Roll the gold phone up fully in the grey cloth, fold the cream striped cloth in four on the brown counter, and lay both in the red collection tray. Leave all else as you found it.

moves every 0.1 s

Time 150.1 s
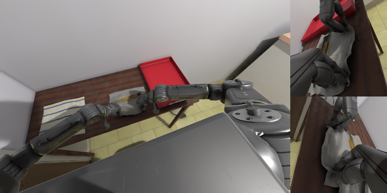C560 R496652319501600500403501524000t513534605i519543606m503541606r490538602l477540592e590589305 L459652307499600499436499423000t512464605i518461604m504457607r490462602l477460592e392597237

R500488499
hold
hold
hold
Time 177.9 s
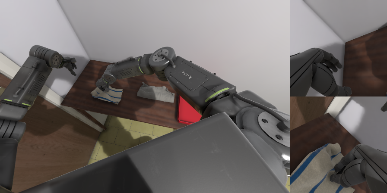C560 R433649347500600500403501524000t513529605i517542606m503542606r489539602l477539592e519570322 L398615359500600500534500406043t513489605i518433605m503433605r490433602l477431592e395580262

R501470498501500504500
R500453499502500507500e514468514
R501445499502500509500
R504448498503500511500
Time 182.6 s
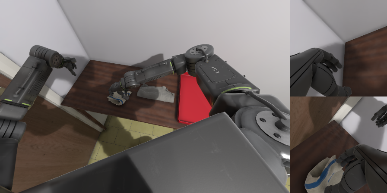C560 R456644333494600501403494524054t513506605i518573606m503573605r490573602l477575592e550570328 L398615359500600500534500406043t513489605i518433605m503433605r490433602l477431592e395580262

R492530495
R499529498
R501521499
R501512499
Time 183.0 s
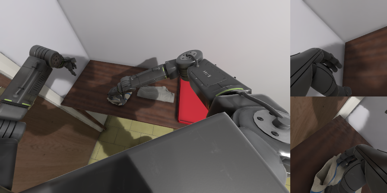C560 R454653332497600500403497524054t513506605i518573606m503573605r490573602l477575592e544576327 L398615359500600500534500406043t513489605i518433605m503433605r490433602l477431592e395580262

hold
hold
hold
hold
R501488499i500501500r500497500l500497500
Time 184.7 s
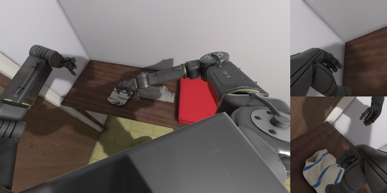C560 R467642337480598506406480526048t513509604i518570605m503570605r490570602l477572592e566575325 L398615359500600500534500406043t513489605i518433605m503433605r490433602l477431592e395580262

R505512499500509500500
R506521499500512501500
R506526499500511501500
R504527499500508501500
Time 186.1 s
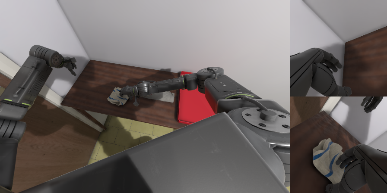C560 R468653337481598508410479539045t512510604i518567605m503567605r490567602l477569592e567587319 L398615359500600500534500406043t513489605i518433605m503433605r490433602l477431592e395580263

R498502501t500505500i500495500m500495500r500495500l500496500
R498503500i500495500m500495500r500495500l500495500
Rt500504500i500495500m500495500r500495500
R499503500t500505500i500496500m500495500r500495500l500495500
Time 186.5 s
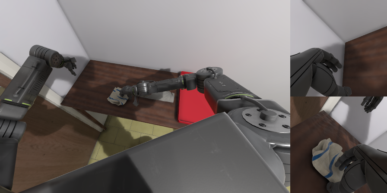C560 R468654337481598508410479539033t512514604i517560605m503560605r490560602l477563592e566587319 L398615359500600500534500406043t513489605i518433605m503433605r490433602l477431592e395580263

R499503500i500496500m500495500r500495500l500495500
R498503501t500504500i500496500m500495500r500495500l500495500
Rt500504500i500496500m500494500r500495500l500495500
Rt500504500i500496500m500494500r500495500l500495500
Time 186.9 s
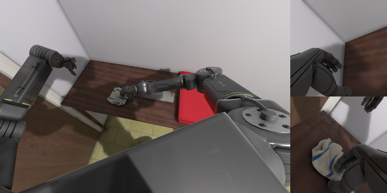C560 R467654338481598508410479539025t512517604i517556605m503555606r490555602l477557592e566587319 L398615359500600500534500406043t513489605i518433605m503433605r490433602l477431592e395580263

R499503500t500504500i500495500m500494499r500495500l500495500
R499503500t500504500i500495500m500494499r500494500l500494500
R498503500t500504500i500495500m500495500r500494500l500494500
Rt500504500i500495500m500496500r500494500l500494500
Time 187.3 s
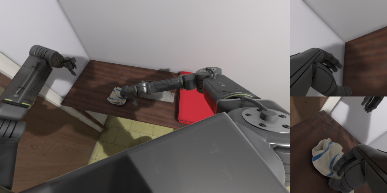C560 R467654338481598508410479539013t512522604i517549605m503546605r490547602l476549592e565587319 L398615359500600500534500406043t513489605i518433605m503433605r490433602l477431592e395580263

R498503500t500504500i500495500m500496500r500494500l501494500
Rt500504500i500495500m500495500r500494500l501494500
R499503500t500504500i500495499m500495500r500494500l500494500
Rt500504501i500494499m500495500
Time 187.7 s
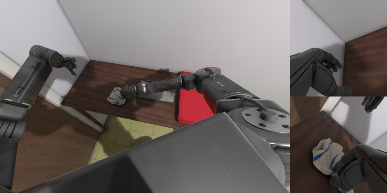C560 R467654338481598508410479539005t512525604i518544606m503542605r489541603l477543592e565588319 L398615359500600500534500406043t513489605i518433605m503433605r490433602l477431592e395580263

R500503500t500505501
Rt500506500i500496499
Rt501507498i500497499m501497498
Rt502517495i499492497m501494497
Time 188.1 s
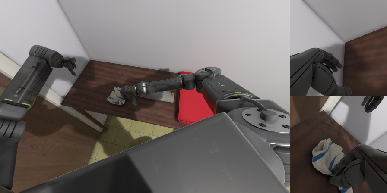C560 R466654338481598508410479539002t513526605i518541605m503540606r489538603l476540592e565588320 L398615359500600500534500406043t513489605i518433605m503433605r490433602l477431592e395580263

Rt503526490i498488494m501492495
Rt503528488i498486493m501491495
R501504500i497486494
Rt502526489
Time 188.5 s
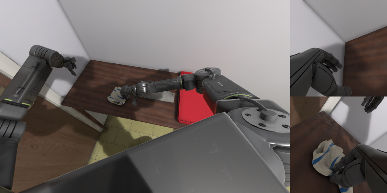C560 R466654338480598508410479539000t514529605i519541605m502540605r489538603l476540592e565588319 L398615359500600500534500406043t513489605i518433605m503433605r490433602l477431592e395580263

R502502500
R501496500
R500488501i497486493
R499477501
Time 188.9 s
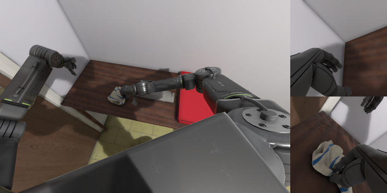C560 R466653338481598508410479539000t514529605i519542605m502540606r489538603l476540592e565587319 L398615359500600500534500406043t513489605i518433605m503433605r490433602l477431592e395580262

R498468501
R498472499t502526489
hold
hold
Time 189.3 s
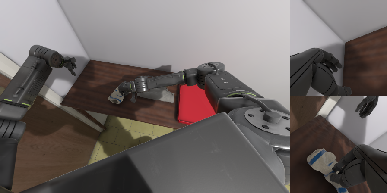C560 R465645338481598508410479539000t513530605i519542605m502540606r489538603l476540592e566583321 L398615359500600500534500406043t513489605i518433605m503433605r490433602l477431592e395580262

hold
hold
R499487500501502501500e500495502
R497474500502504503500e502493503
R495458501503507504500
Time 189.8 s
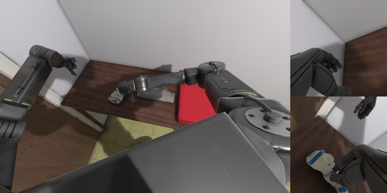C560 R465642338480598509411478540000t513530605i519542606m502540606r489538603l476540592e566582322 L398615359500600500534500406043t513489605i518433605m503433605r490433602l477431592e395580262

R494449502503508506500
R493442502504509507500
R492440502504510507500
R493446502504509506500
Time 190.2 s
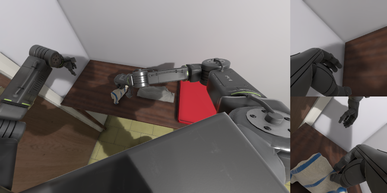C560 R463625339475596515417471547000t514530605i519542606m502540606r489538603l476540592e568579323 L398615359500600500534500406043t513489605i518433605m503433605r490433602l477431592e395580262

R495455501503507505500e497489505
R497470500e497491504
R499484500501503502500e498494503
hold
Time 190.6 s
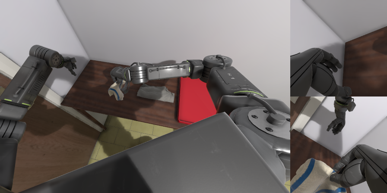C560 R461614340472594519421466552000t514530605i519542605m502540606r489538603l476540592e568576324 L398615359500600500534500406043t513489605i518433605m503433605r490433602l477431592e395580262

hold
hold
hold
hold
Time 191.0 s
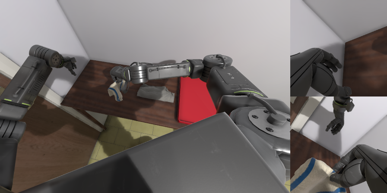C560 R461614340472594519422466552000t514530605i519542605m502540606r489538603l476540592e567576324 L398615359500600500534500406043t513489605i518433605m503433605r490433602l477431592e395580262

hold
hold
hold
hold
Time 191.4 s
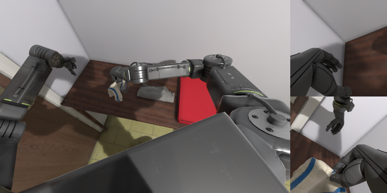C560 R461614340472594519422466552000t514530605i519542605m502540606r489538603l476540592e567576324 L398615359500600500534500406043t513489605i518433605m503433605r490433602l477431592e395580262

hold
hold
hold
hold
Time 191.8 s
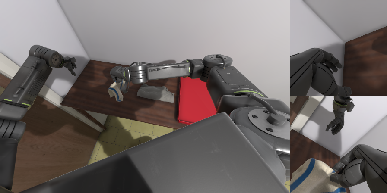C560 R461614340472594519422466552000t514530605i519542605m502540606r489538603l476540592e567576324 L398615359500600500534500406043t513489605i518433605m503433605r490433602l477431592e395580262

hold
hold
hold
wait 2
B500500498
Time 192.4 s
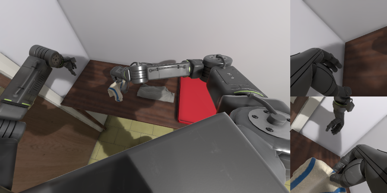C560 R461614340472594519422466552000t514530605i519542605m502540606r489538603l476540592e567576324 L398615359500600500534500406043t513489605i518433605m503433605r490433602l477431592e395580262

B499499491
B497498479
B495497467
B493496456
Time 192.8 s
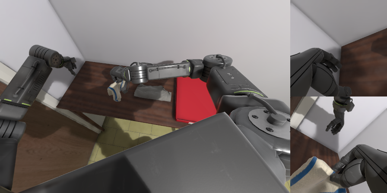C560 R461614340472594519422466552000t514530605i519542605m502540606r489538603l476540592e568576324 L398615359500600500534500406043t513489605i518433605m503433605r490433602l477431592e395580262

B491495446
B490495437
B489495429
B488494423
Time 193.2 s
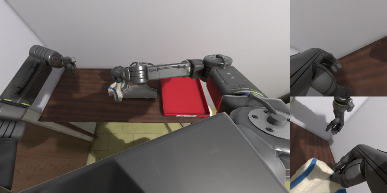C560 R461614340472594519422466552000t514530605i519542605m502540606r489538603l476540592e571576322 L398615359500600500534500406043t513489605i518433605m503433605r490433602l477431592e396580265

B487493419
B487493418
B487493417
B487494418
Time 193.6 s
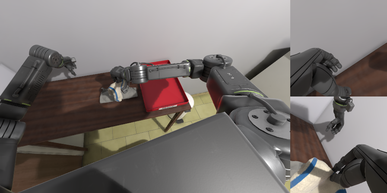C560 R461614340471594519422466552000t514530605i519542605m502540606r489538603l476540592e567576324 L398615359500600500534500406043t513489605i518433605m503433605r490433602l477431592e394580262

B488494421
B489494426
B490494433
B491495441
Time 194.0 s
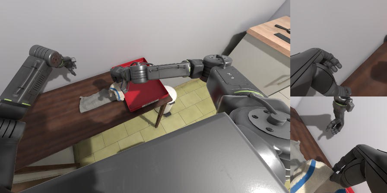C560 R461614340471594519422466552000t514530605i519542606m502540606r489538603l476540592e567576324 L398615359500600500534500406043t513489605i518433605m503433605r490433602l477431592e395580262

B492496450
B494497460
B495497472
B498498484
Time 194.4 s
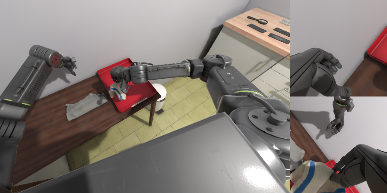C560 R461613340471594519422466552000t514530605i519542606m502540606r489538603l476540592e568576323 L398614359499600500534500406043t513489605i518433605m503433605r490433602l477431592e395580263

hold
hold
hold
hold
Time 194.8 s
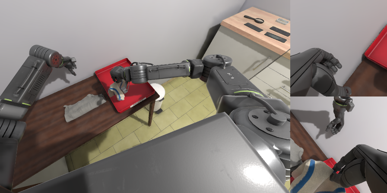C560 R461614340472594519422466552000t514530605i519542606m502540606r489538603l476540592e568576324 L398615359500600500534500406043t513489605i518433605m503433605r490433602l477431592e395580262

hold
hold
hold
hold
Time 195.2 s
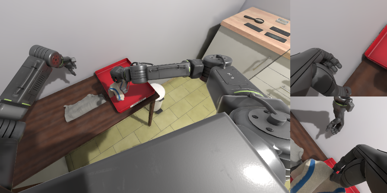C560 R461614340471594519422466552000t514530605i519542606m502540606r489538603l476540592e567576324 L398615359500600500534500406043t513489605i518433605m503433605r490433602l477431592e395580262

hold
R496500511500502500500 L501501496t500503500i500496500m500496500r500496500l500496500
R490501525500505500500 L502502493500499500500t500509500i500490500m500491500r500490500l500494500
R483503544501509501500 L502505488500498500500t500514500i500486500m500486500r500486500l500491498
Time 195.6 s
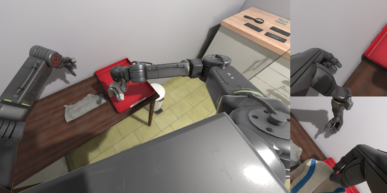C560 R460614343472594520423466554000t514530605i519542606m502540606r489538603l476540592e566576324 L398615358500600500535500406050t512492605i518429606m503429605r490429602l477427592e394580262

R478504557501512501500 L502507485500497500500t500517499i500484499m500483500r500484500l500489496
R475505565501513501500e460500506 L502509481500497500500i500490500r500490500l500489495
R474505569501514501500e454498506 L502510479500497500500t500507499i500494499r500493500
R473505570502514501500e449496505 L503512476500496500500
